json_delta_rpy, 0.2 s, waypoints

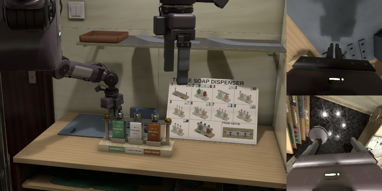R 391 -469 538, 0 0 -100, 0 -100 0, 110. L 345 592 65, 4 2 -100, 76 64 4, 6. Base. Camera 199 -1264 721, 15 95 -28, 99 -15 1

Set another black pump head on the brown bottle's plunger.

{"right": {"position": {"x": -1.2, "y": 0.0, "z": 0.2}}, "left": {"position": {"x": -0.9, "y": 0.0, "z": 0.2}, "rotation": {"roll": 0.0, "pitch": -0.1, "yaw": 0.0}, "grip": 0.07}, "base": {"forward": 41.9, "left": -14.9, "turn_left": 0.0}}
